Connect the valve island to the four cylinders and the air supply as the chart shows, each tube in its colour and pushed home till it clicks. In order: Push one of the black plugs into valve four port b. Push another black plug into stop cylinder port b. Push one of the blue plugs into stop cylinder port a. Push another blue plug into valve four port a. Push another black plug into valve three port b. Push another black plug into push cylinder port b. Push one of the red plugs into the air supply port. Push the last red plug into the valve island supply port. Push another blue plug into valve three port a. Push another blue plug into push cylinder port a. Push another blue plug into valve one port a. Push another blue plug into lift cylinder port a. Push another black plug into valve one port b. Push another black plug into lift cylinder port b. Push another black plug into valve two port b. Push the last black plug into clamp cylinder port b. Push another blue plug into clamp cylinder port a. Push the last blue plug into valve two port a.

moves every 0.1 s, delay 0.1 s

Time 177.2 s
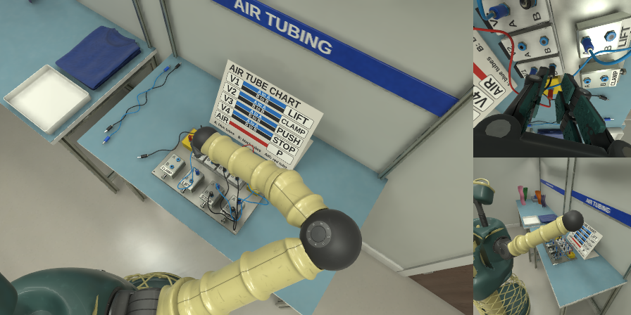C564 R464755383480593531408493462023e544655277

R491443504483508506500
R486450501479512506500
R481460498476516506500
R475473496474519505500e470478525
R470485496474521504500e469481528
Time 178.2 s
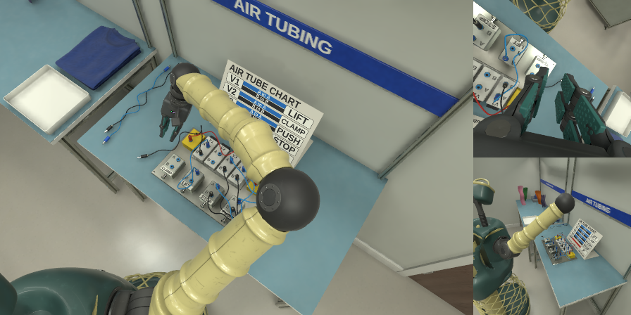C564 R437727383461589476413473542023e516638300

R454519506481525507500e483508530
R456524507482525508500e490514530
R460530508482525509500e496520530
R467538510483524511500
R474546512484523512515
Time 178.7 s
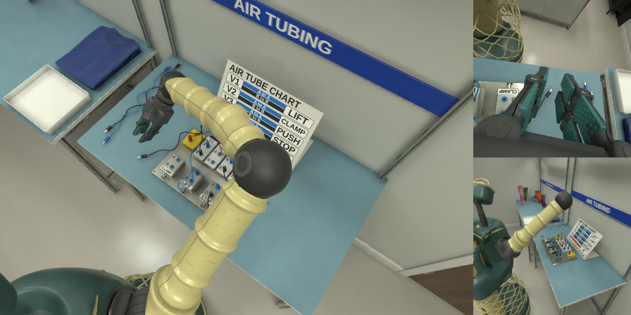C564 R416738386440574471441484579023e510642313

R484551513486520511500
R491554511489517510500
R495555509492514509500
R497551507494510507500e518548521
R497542504496507505500e513539516
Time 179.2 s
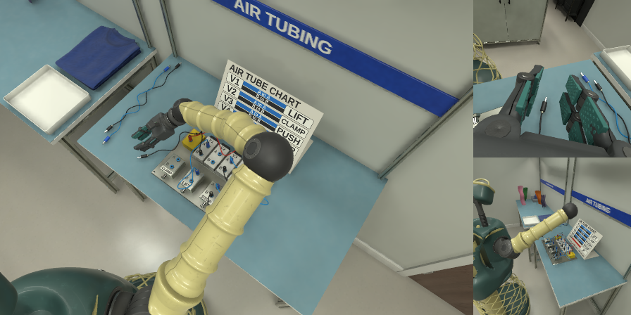C564 R407767393418553479474498597038e518669331

R497531501e505526512
R497518499
R498508499500501500500
R499502500
hold
